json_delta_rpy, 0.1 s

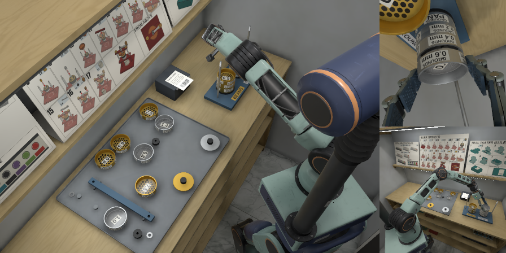R 720 -75 135, 25 -59 -76, 92 39 0, 78. Base. Camera -323 571 1252, 55 -22 -81, -37 -93 0

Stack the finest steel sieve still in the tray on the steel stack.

{"arm": {"position": {"x": -0.1, "y": 0.2, "z": -2.7}, "grip": 0.52}}
